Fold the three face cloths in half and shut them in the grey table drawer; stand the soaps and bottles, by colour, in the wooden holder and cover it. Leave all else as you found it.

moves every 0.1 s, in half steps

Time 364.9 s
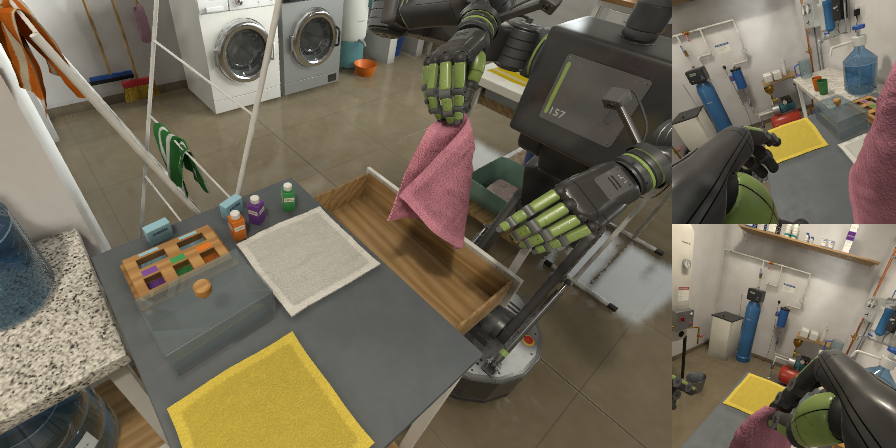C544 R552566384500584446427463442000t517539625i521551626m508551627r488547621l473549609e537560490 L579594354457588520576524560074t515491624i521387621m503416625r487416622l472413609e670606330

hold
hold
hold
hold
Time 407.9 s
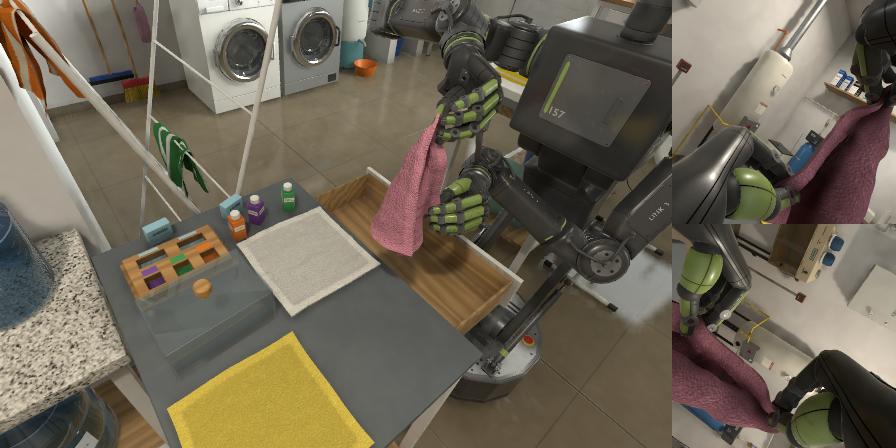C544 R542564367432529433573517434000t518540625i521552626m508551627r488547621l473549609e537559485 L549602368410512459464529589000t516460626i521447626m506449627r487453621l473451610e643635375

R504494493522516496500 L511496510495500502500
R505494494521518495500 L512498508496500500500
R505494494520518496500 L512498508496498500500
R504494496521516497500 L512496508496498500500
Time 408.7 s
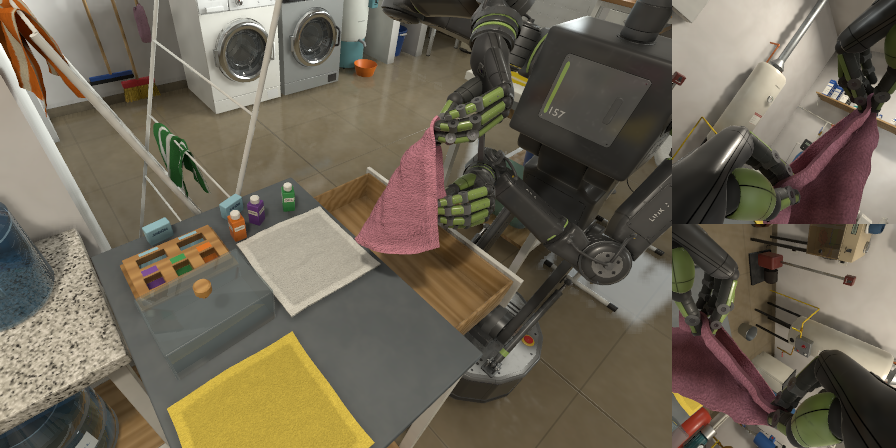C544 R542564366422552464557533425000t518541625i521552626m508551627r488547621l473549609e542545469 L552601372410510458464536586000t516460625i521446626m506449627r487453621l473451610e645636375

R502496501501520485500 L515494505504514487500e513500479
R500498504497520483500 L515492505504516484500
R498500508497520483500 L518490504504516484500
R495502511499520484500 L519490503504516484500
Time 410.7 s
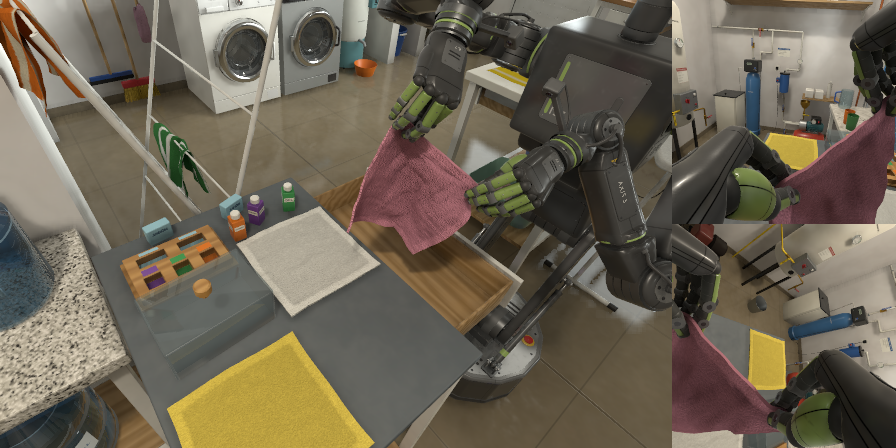C544 R536574383460591504500504400000t518540625i521552626m508551627r488547621l473549609e540549477 L567597375427568512539527588000t516460626i521447626m506450627r487453621l473451610e650626354

R501516525495520484500 L507494499494518481500e492472476
R501518525495520484500 L505494498495518479500
R503518526493522483500 L506492496496516480500
R503520526495522484500 L505494498496516480500
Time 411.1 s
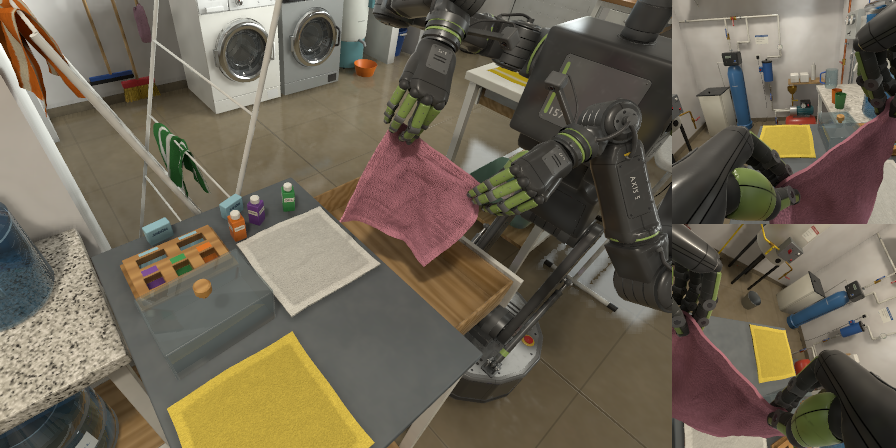C544 R536579389474596504483499401000t518540625i521552626m508551627r488547621l473549609e539552483 L568596374442579519556522580000t516460626i521447626m506450627r487453621l473451610e647621349

R504520527495520484500 L504494500496516480500
R504520527495520484500 L504494502496516482500
R504520527492520485500 L504494502494516481500
R506520528491520487500 L503496504491516482500
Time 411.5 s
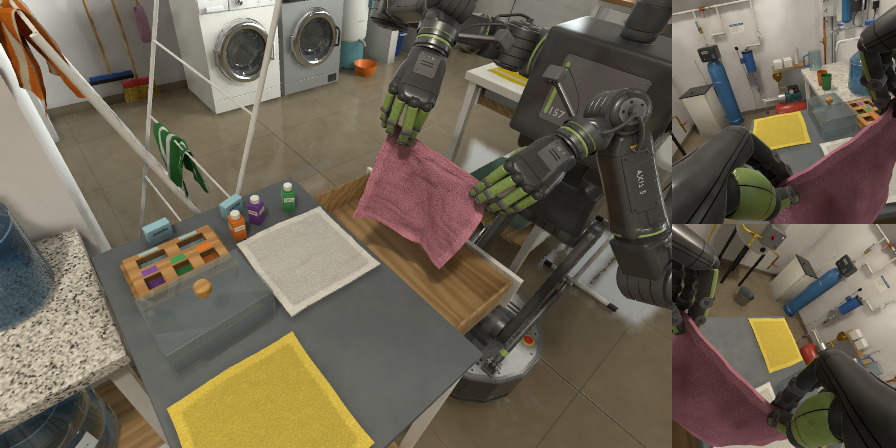C544 R537583394485599503470498405000t518540625i521552626m508551627r488547621l473549609e538556489 L569596375454586522567517573000t516460626i521447626m506450627r487453621l473451610e644615347

R508520529491522487500 L502498505487514485500
R511520528488522487500 L501498507487514487500e492464480
R513524529487522489500 L502498505487516485500e497454470
R512526530489522490500 L502498505487516485500e499452470
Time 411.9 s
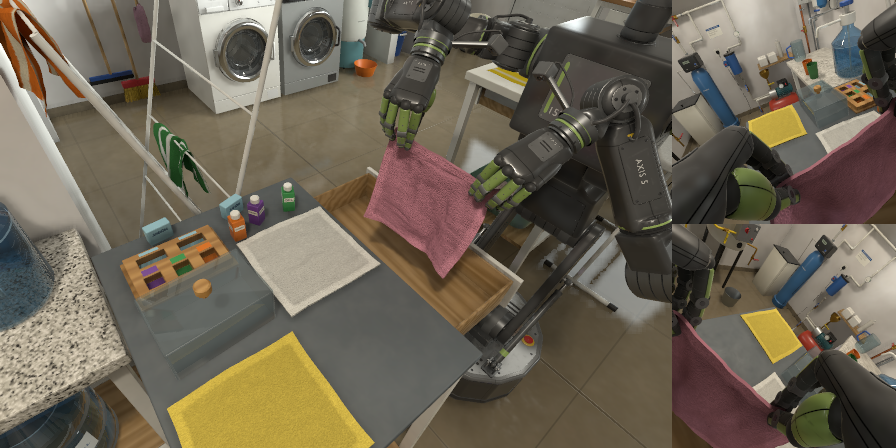C544 R539589401495600495452494412000t518540625i521552626m508551627r488547621l473549609e538560498 L569596376469594517578514561000t517460626i521447626m506450627r487453621l473451610e642608343

R513524531490520488500 L499500506489514486500e496454476
R513526531488520487500 L498500508489514486500e496452478
R514526530490520488500 L498500508487514487500e496454480
R514522525491518491500 L499500506489512490500e498460486
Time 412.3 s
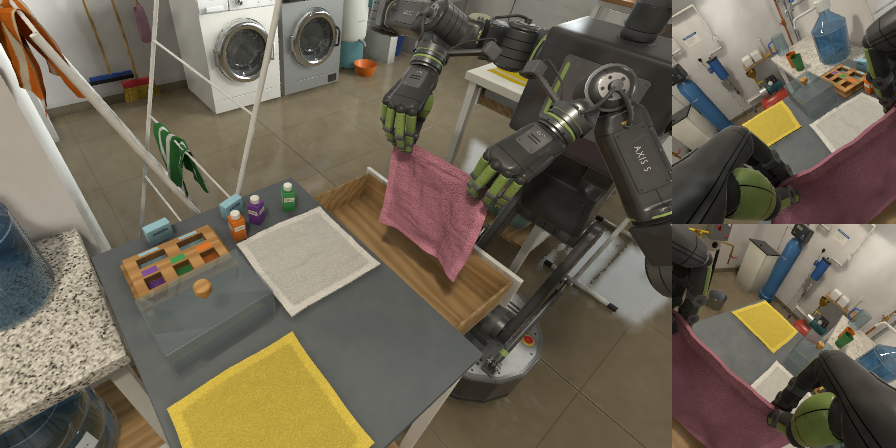C544 R542595407503599487439492421000t518540625i521552626m508551627r488547621l473549609e539564506 L569597377481598511585510551000t517460626i521447626m506450627r487453621l473451610e641597339

R511514519494514495500 L498500504493508492500
R506508510497506496500
hold
R503498499 L504498497500500500500
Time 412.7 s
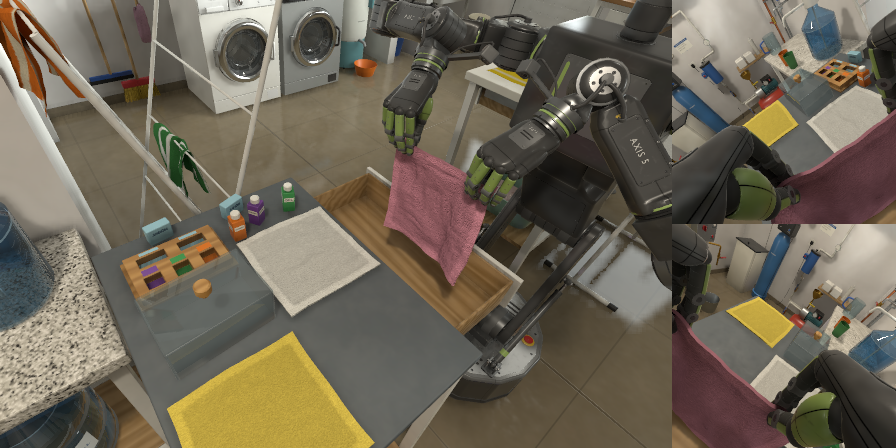C544 R543598409505598483434491426000t518540625i521552626m508551627r488547621l473549609e540566510 L568597378486599508587509548000t517460626i521447626m506450627r487453621l473451610e640594338

hold
hold
L504498500
hold
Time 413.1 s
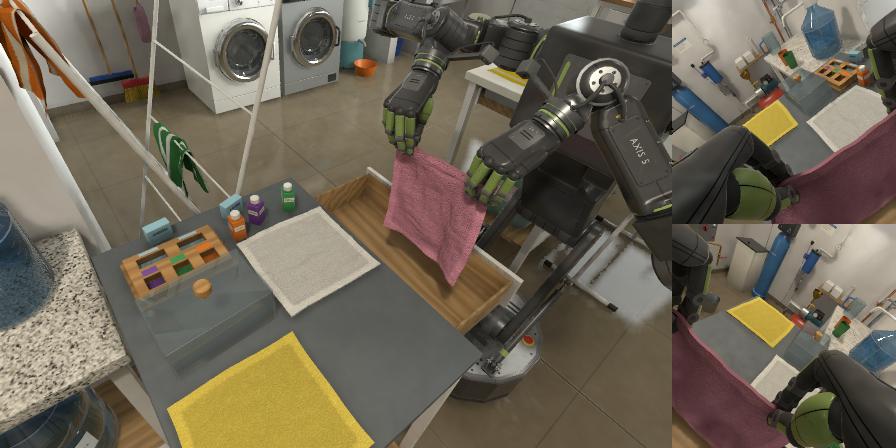C544 R543597409505598483434491426000t518540625i521552626m508551627r488547621l473549609e540566510 L568597378486599508587509548000t517460626i521447626m506450627r487453621l473451610e640594338

hold
hold
hold
hold
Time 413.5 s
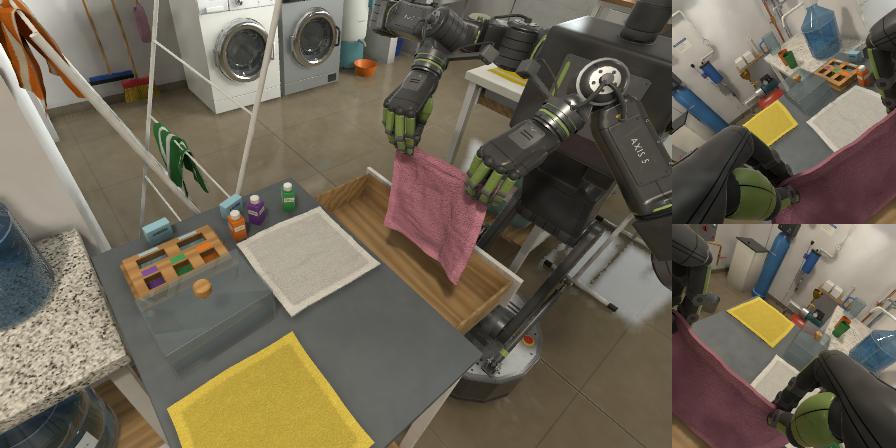C544 R543597409505598483434491426000t518540625i521552626m508551627r488547621l473549609e540566510 L568597378486599508587509548000t517460626i521447626m506450627r487453621l473451610e640594338

hold
hold
hold
hold
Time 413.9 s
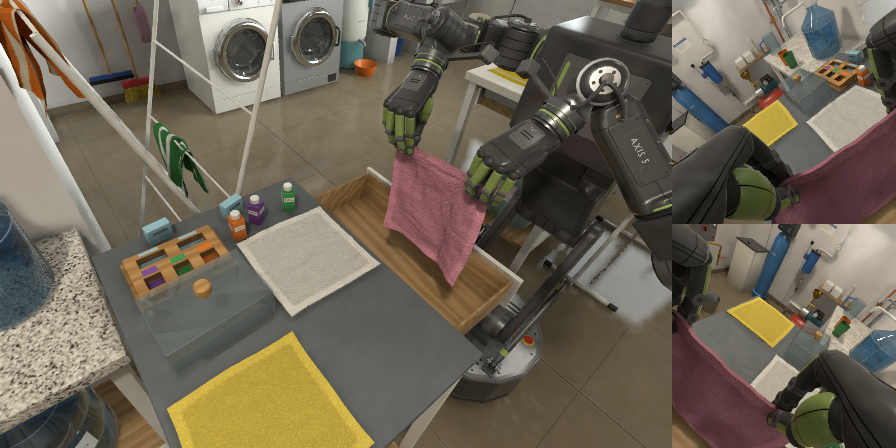C544 R543597409505598483434491426000t518540625i521552626m508551627r488547621l473549609e540566510 L568597378486599508587509548000t517460626i521447626m506450627r487453621l473451610e640594338

hold
hold
hold
hold
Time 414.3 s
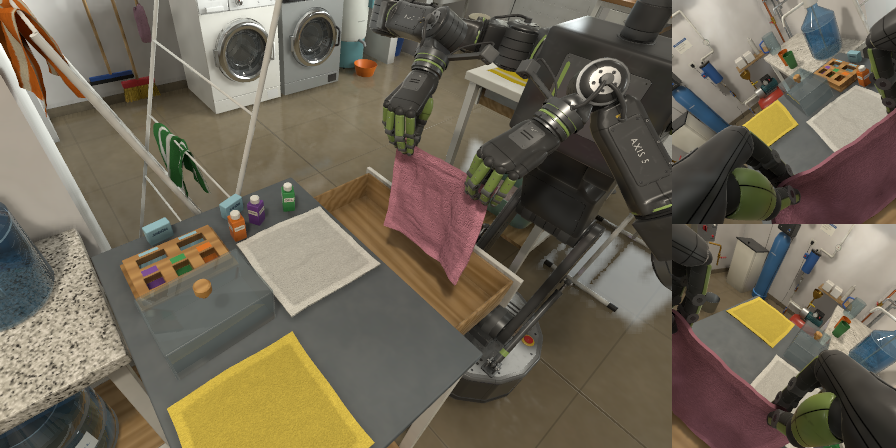C544 R543597409505598483434491426000t518540625i521552626m508551627r488547621l473549609e540566510 L568597378486599508587509548000t517460626i521447626m506450627r487453621l473451610e640594338

hold
hold
hold
hold
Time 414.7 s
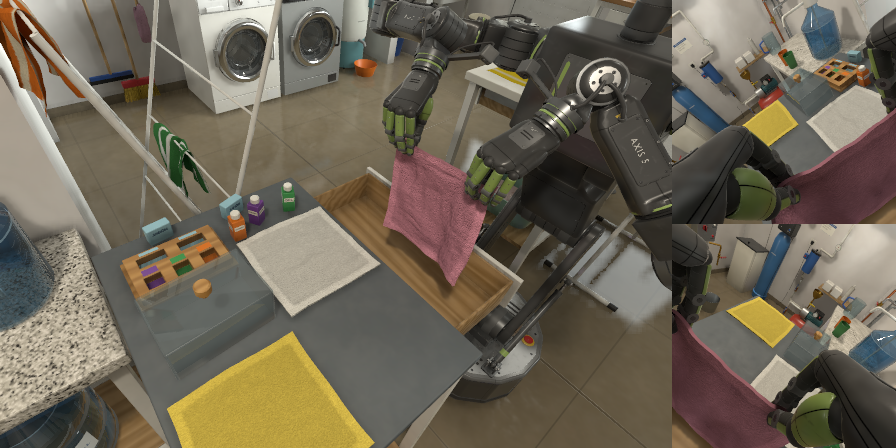C544 R543597409505598483434491426000t518540625i521552626m508551627r488547621l473549609e540566510 L568597378486599508587509548000t517460626i521447626m506450627r487453621l473451610e640594338

R508502506504500500500 L509506504503500499500e508496493
R516510513506500496500 L517514511506500496500e512494490
R524518519510500494500 L527522518510500494500e514496489
R531526522513500493500 L530530524511500492500e514496489
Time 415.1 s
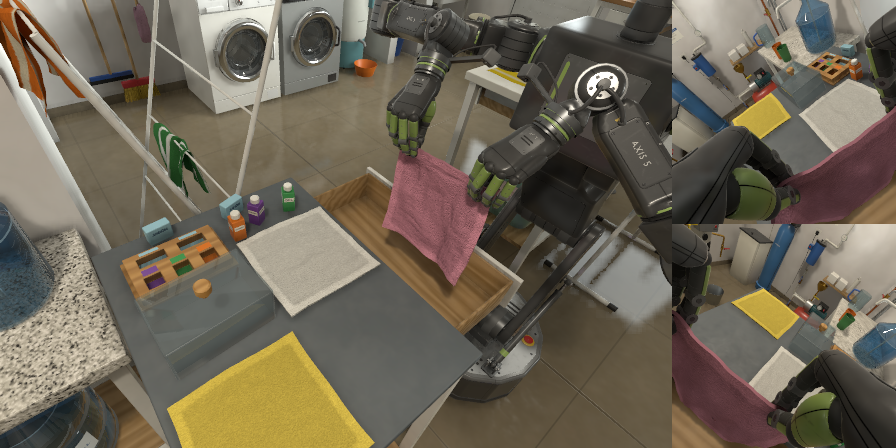C544 R547601412509599488433497425000t518540625i521552626m508551627r488547621l473549609e540566510 L572601382490599513588503548000t517460626i521447626m506450627r487453621l473451610e642593336

R532530525513498491500 L531534527512500490500e519496485
R530530524513498491500 L532536525513500491500e520496487
R533530523514500489500 L532536525513500491500e520500487
R531532522514500489500e500502500 L533538523513498491500e516510495
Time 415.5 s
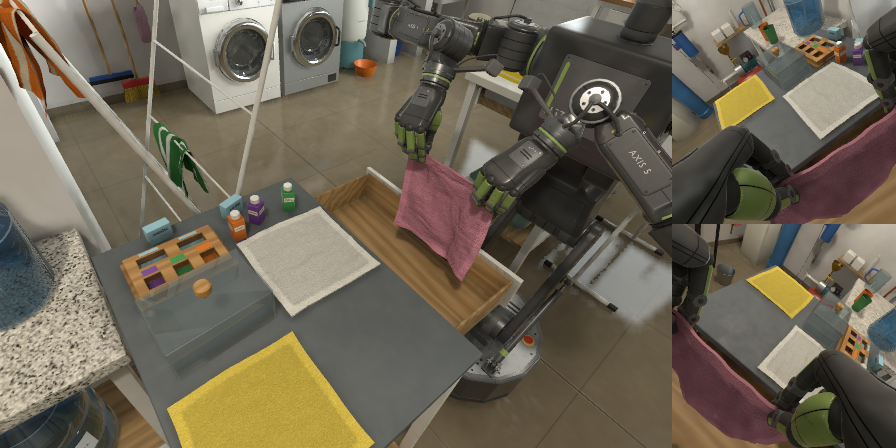C544 R554608418516599498434510426000t518540625i521552626m508551627r488547621l473549609e540567511 L579610387497598522588492548000t517460626i521447626m506450627r487453621l473451610e645592334

R530534521512498490500e501502503 L530538524512500490500
R530534521511500492500 L529538523512500490500
R531536522511500492500 L529540523511500492500
R533538523509500491500 L532542525509500491500
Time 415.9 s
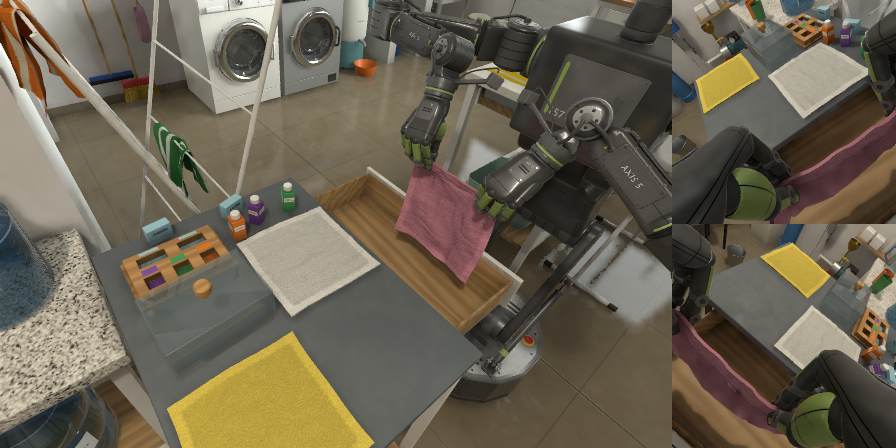C544 R560616423523597506435520426000t518540625i521552626m508551627r488547621l473549609e540568511 L585619393503595530587482547000t517460626i521447626m506450627r487453621l473451610e648598334

R532540525506500492500 L535540524506500492500
R532542525506500492500 L535542524506500492500
R531542522506500492500 L531542522506500492500
R527542518506500492500 L524544519506500492500
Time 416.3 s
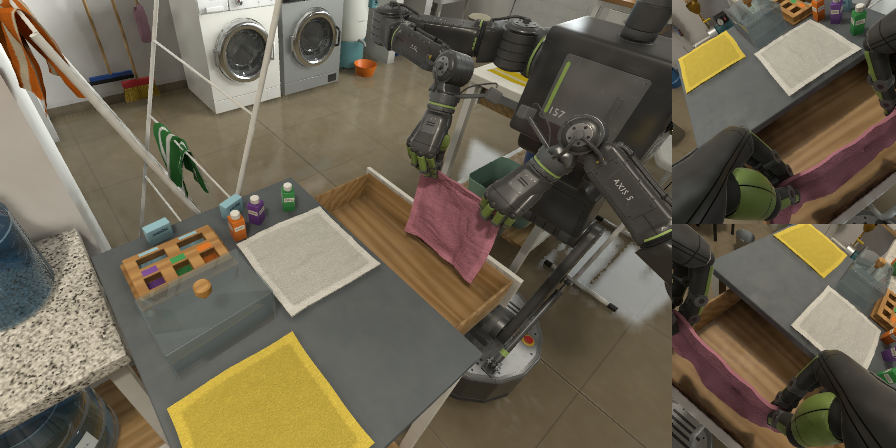C544 R566625428528595510437526427000t518540625i521552626m508551627r488547621l473549609e541572513 L591627398509594534585475546000t517460626i521447626m506450627r487453621l473451610e651604335

R516546513505500494500 L517546511505502494500
R508546506504500496500 L509546504504502496500
R503538499504500497500 L503538499502500496500
R498526495 L498526495
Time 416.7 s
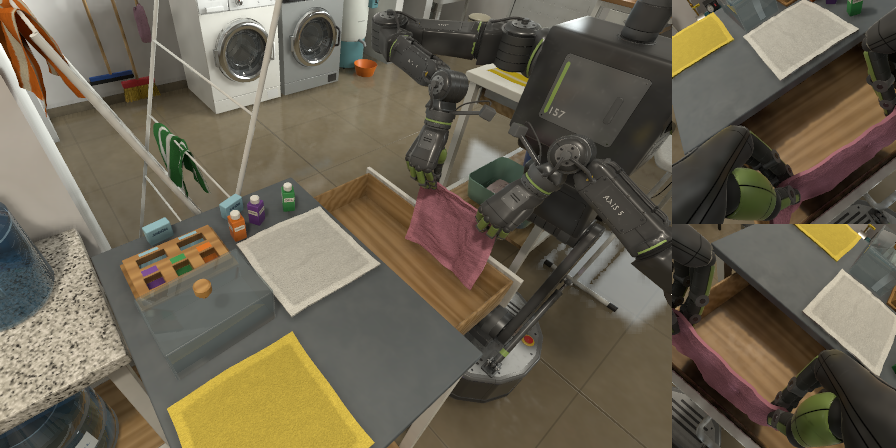C544 R568635429532594513438531428000t518540625i521552626m508551627r488547621l473549609e541577513 L593637399513592537584470545000t517460626i521447626m506450627r487453621l473451610e655610337

R497514496 L498514495
hold
hold
hold
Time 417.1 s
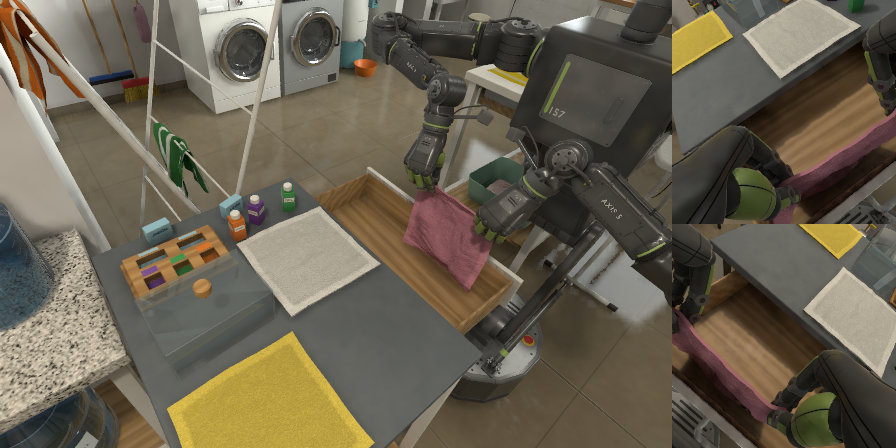C544 R568637429532594513438531428000t518540625i521552626m508551627r488547621l473549609e541578513 L592639399513592536584471545000t517460626i521447626m506450627r487453621l473451610e656610337

hold
hold
R501498498
hold
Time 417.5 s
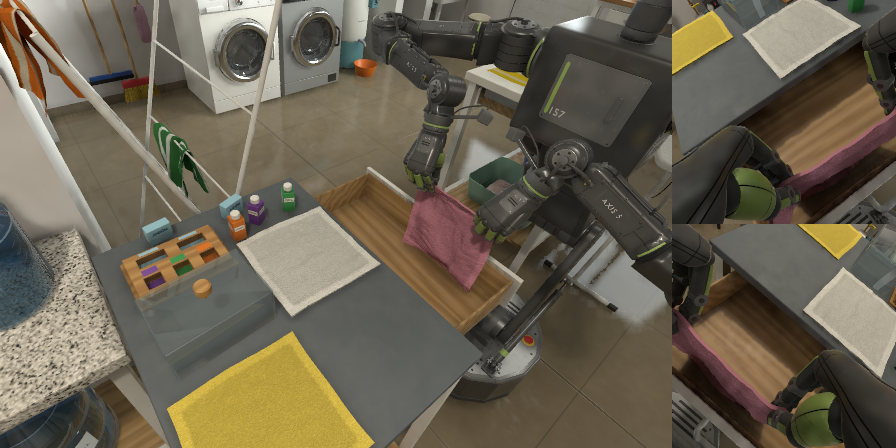C544 R567636429532594513438531428000t518540625i521552626m508551627r488547621l473549609e541577513 L592638399513592536584471545000t517460626i521447626m506450627r487453621l473451610e656610337

R503498499
hold
hold
hold
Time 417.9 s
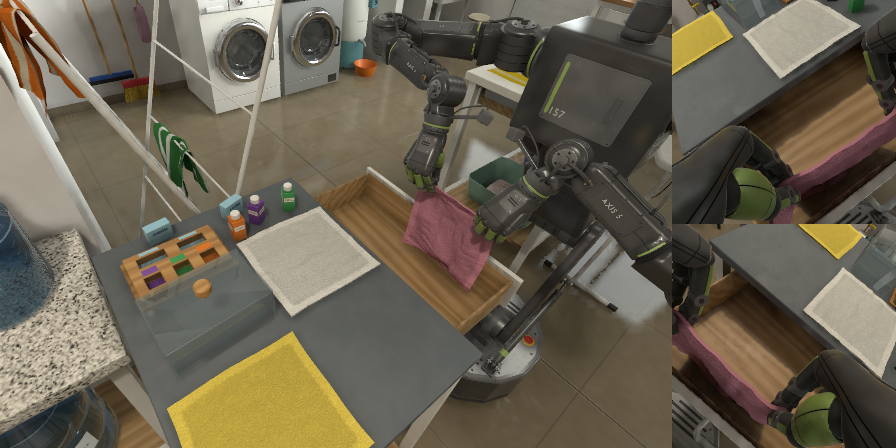C544 R567636429532594513438531428000t518540625i521552626m508551627r488547621l473549609e541578513 L592638399513592536584471545000t517460626i521447626m506450627r487453621l473451610e656610337

hold
R498498495 L496498496
R490498488499500502500 L489500490499500502500
R482500482 L482500482498500504500
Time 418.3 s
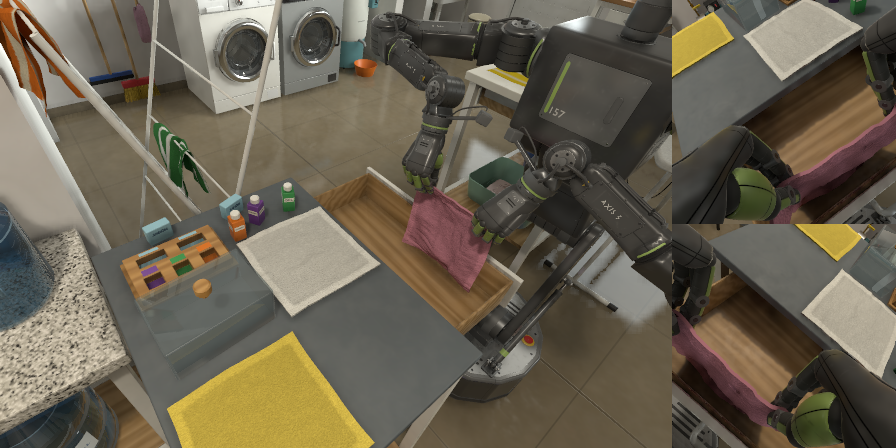C544 R566637427531594513437530428000t518540625i521552626m508551627r488547621l473549609e541578512 L590639398512593536585471545000t517460626i521447626m506450627r487453621l473451610e656610337

R478502478496500503500e496494487 L478502478498500504500
R478504478e496496487 L475504479498500504500
R479506480496500504500 L477506479496500503500
R480508481495500506500 L479506480496500504500
